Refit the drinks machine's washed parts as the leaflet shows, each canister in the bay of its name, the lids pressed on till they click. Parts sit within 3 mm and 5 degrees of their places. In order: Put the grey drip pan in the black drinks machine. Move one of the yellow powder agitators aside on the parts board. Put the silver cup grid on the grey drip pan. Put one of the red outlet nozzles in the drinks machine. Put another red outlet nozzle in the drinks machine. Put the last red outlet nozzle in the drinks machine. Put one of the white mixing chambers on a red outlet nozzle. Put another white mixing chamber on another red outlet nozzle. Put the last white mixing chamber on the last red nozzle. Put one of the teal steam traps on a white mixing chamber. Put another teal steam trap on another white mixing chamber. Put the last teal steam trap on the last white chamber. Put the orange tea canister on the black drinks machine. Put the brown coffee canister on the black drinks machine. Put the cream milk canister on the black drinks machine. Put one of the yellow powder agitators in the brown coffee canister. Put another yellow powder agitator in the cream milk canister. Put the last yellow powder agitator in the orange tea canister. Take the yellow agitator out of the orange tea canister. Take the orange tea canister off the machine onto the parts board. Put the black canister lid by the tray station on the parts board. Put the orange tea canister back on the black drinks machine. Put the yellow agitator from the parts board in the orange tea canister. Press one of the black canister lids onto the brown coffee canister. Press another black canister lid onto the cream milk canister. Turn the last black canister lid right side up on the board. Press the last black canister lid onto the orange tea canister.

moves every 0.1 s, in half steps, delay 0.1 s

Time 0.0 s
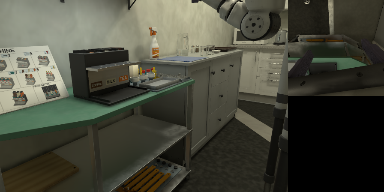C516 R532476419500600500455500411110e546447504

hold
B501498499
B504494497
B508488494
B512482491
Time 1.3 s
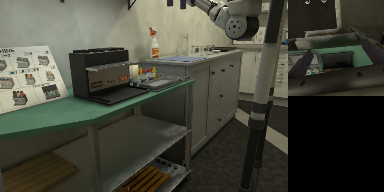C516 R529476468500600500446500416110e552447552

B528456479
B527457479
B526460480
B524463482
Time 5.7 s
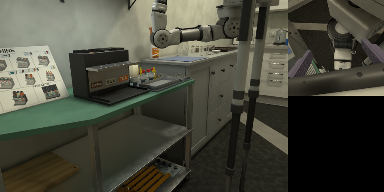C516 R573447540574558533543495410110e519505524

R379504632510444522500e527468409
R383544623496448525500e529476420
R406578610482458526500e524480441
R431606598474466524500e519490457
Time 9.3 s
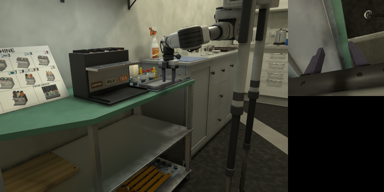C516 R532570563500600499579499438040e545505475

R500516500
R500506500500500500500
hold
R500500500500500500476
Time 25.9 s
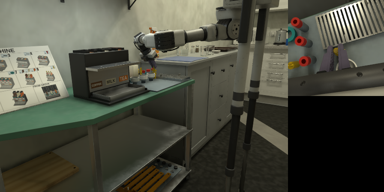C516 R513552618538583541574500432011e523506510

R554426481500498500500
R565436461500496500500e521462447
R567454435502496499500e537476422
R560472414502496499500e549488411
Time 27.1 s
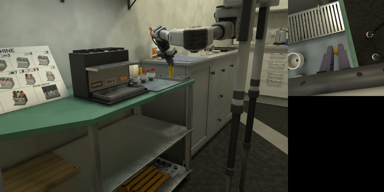C516 R539547581535582545579501438011e550506471

hold
hold
R498516501499500498500
R498530501
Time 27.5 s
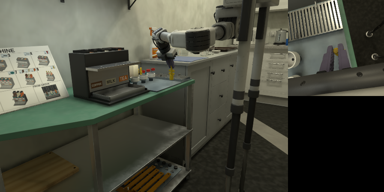C516 R539550579535582544579500438011e551507470

R500534500
R500526500
R500514500
hold
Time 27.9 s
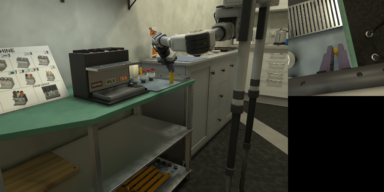C516 R539555580535582544579499438011e552509470

R500502500
hold
hold
R500504500
R500506500
hold
hold
R500508500500500500515
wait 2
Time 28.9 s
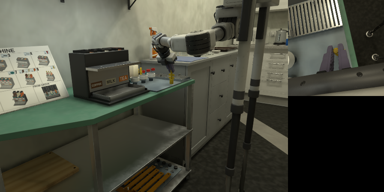C516 R539555579535582545579500438011e552510470

hold
hold
R501500502
hold
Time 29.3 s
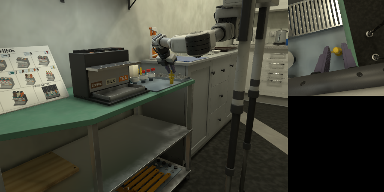C516 R539557579535582545579500438026e552510470

hold
hold
R500472500
R497444504
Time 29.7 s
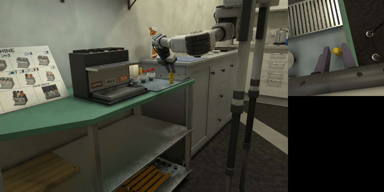C516 R539555580535582545579500438026e552509470

R490436524
R483448548499500498496
R474468572
R468488587500500500500
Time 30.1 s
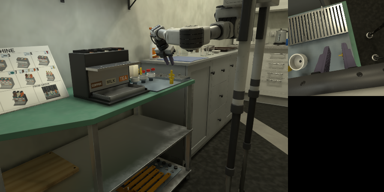C516 R535543589536582544579499438026e542503478

R467510592
R465526593
R466542590501498502500
R467550585
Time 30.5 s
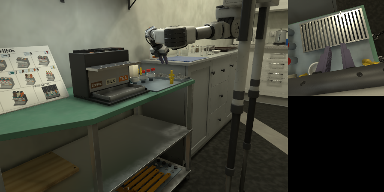C516 R528548608536582544579499438022e529504495

R475546569
R483536551
R490520526
R496508509
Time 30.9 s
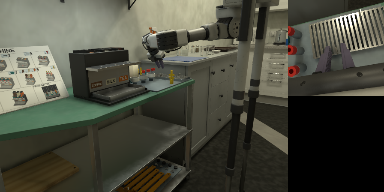C516 R524555619535582545579500438022e525507506

hold
hold
R500516500
R500532500
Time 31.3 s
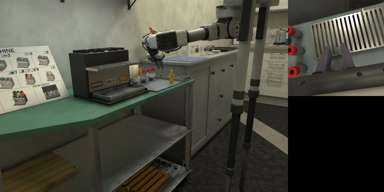C516 R524555619535582545579500439022e525507506

R498542501
R498544501
R500542500
R500536500
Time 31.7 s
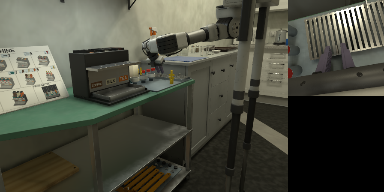C516 R524564619535582545579500439022e525511506

R500522500
hold
R500500500
R500500500500498500478
hold
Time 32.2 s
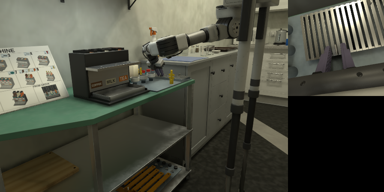C516 R524568620534582545579500439022e526514506

R500500500500500500500
hold
hold
hold
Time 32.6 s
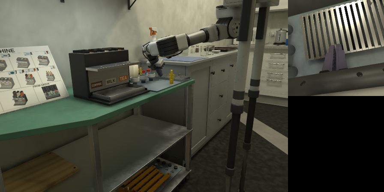C516 R524568619534582545579500439004e526514506

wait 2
Re503512501
R500498500e511542503
Re519568505
Re523576508
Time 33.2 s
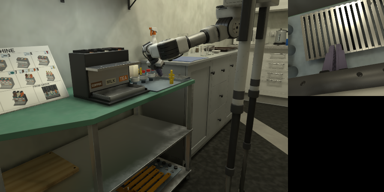C516 R524568619534583545579500439004e526517507

Re524574514
R498498501e526572518
Re528570521
R501498502500500500500e530568525
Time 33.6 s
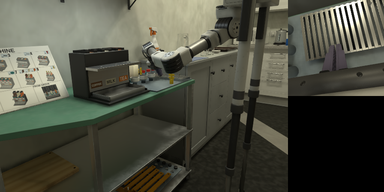C516 R524568619534583545579500439004e533536510

R501496502e527558524
R500486500e510524513
R499472494500498500500e495490496
R498448476500490500500e494476473
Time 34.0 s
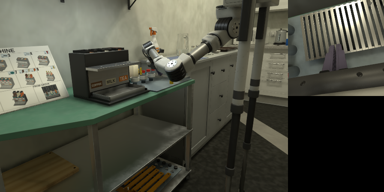C516 R524565619534583545579500439004e535542513

R500428454502482499500
R501420436501474497500
R498422423501470497500
R495428413499466498500
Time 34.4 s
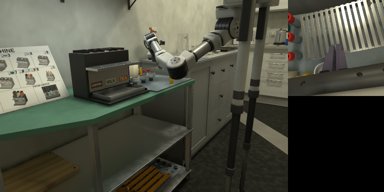C516 R524550607526583550589500454004e538538501

R492434408499464498500
R488446406500462500500
R484462406502460499500
R477478405501460497500
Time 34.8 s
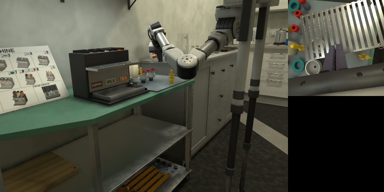C516 R522539587510583556598501480004e549536485

R471490404499460498500e573516446
R468502399499460498500
R469510396500462500500
R470516393500462500500
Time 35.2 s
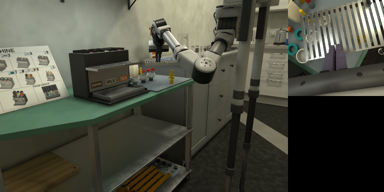C516 R516538566494583556600500509004e565540474

R469520391500462500500
R465524392502464499500
R459528394502464499500e568530494
R447528401499462498500e544538512
